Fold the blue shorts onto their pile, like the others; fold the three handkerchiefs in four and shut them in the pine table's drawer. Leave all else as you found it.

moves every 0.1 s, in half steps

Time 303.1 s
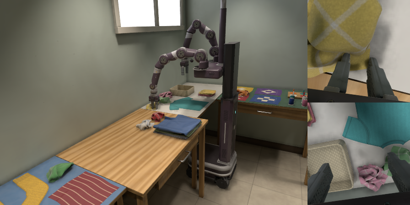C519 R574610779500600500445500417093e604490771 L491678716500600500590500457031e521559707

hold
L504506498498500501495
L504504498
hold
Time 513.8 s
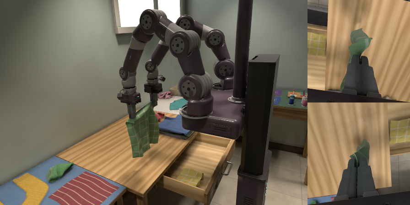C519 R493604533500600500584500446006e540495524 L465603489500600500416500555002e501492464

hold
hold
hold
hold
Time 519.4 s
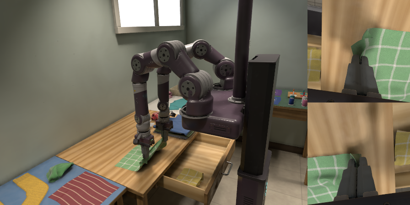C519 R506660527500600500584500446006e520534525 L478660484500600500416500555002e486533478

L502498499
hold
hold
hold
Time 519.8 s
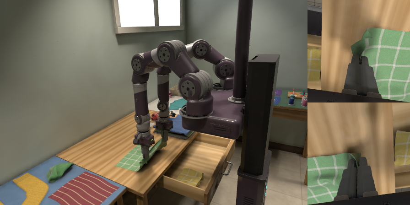C519 R506660527500600500584500446006e520534525 L478660484500600500416500555002e487533478

hold
hold
hold
hold
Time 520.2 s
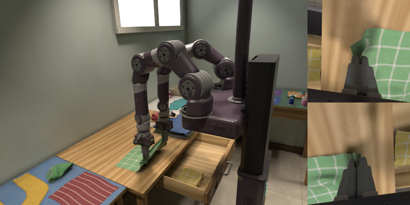C519 R506660527500600500584500446006e520534525 L478660484500600500416500555002e487533478

hold
hold
hold
hold
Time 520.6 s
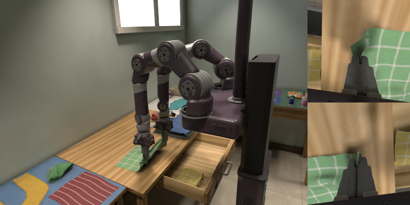C519 R506660527500600500584500446006e520534525 L478660484500600500416500555002e487533478

hold
hold
hold
hold
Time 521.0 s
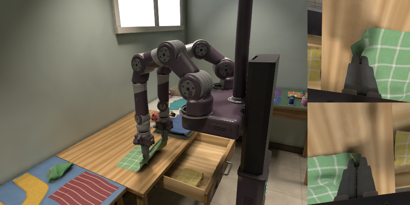C519 R506660527500600500584500446006e519534525 L478660484500600500416500555002e487533478

hold
hold
hold
hold
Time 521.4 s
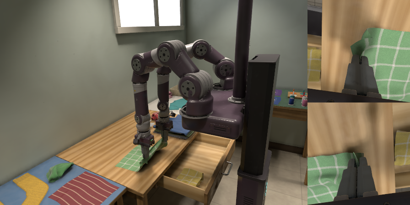C519 R506660527500600500584500446006e519534525 L478660484500600500416500555002e487533478

hold
hold
hold
hold
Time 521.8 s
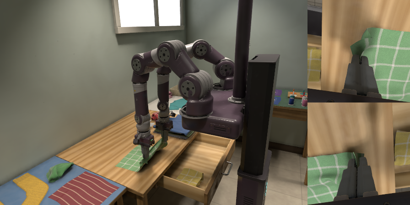C519 R506660527500600500584500446006e520534525 L478660484500600500416500555002e487533478

hold
hold
hold
hold
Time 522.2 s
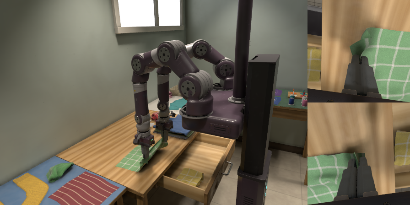C519 R506660527500600500584500446006e520534525 L478660484500600500416500555002e487533478

hold
hold
hold
hold
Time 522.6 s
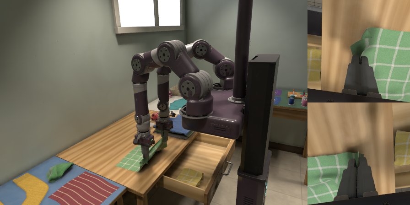C519 R506660527500600500584500446006e520534525 L478660484500600500416500555002e487533478

hold
R496492502 L495494503
R490486507502500499500 L489488505501500502500
R481478512504500500500 L482480509503500501500
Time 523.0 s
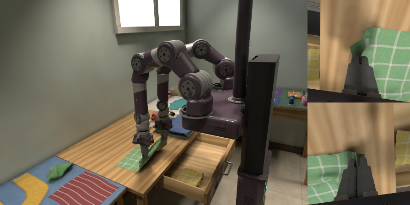C519 R505659528500600501584500446006e520533525 L477659485499600500416499555002e487532478

R476474514504500500500 L479476511
R473472513504500500500 L477476512504500500500
R471472514506500499500 L475476513
R473472513506500499500 L476474510503500501500
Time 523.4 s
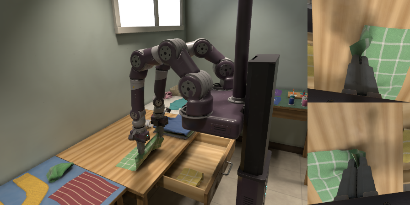C519 R499653531501600504584502446006e521529525 L472654488499600503416498555002e486529476

R473472513506500499500 L476474510503500501500
R473474513507500501500 L476476510504500500500
R475476513509502500500 L478478509506500499500
R475474513513502498500 L476476510511500499500
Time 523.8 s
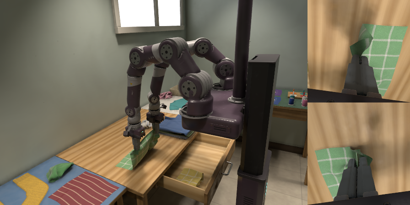C519 R493648534501600509584504446006e521526524 L467649490499600506416496555002e486525473

R471470514517502498500 L474474511513500500500
R470470515521500498500 L472472512515502499500e497492472
R470470515521500498500 L470472511518502500500
R473474513521502496500 L473476509518500500500
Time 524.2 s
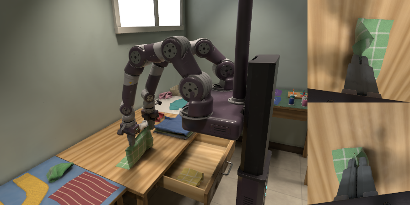C519 R486641538503597524584511446006e521526520 L460643492500598518417490555002e486524467

R477476512521502496500 L476478510516502501500
R480480510521502496500 L479482508515502499500
R485484510521502496500 L484484508517502498500e494504479
R488486508519502497500 L487486506517502498500e487502482
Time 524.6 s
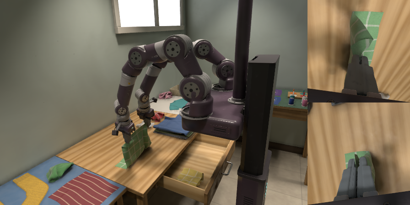C519 R481637540506593536583516446006e519528516 L455640494501596528417485554002e486524462

R491488504517502498500 L491490504515502499500e485500487
R496492504514502497500 L495492503511502499500e380450538
R497496504511502499500 L498494501509502500500e492502493
R501498502506502499500 Le386452539
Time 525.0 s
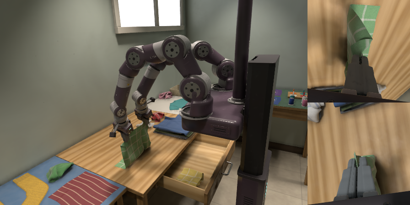C519 R479635541509588548582520447006e518531513 L453638495502592538418480553002e484524459

Le387452543
Le391452546
Le391450546
Le391450546
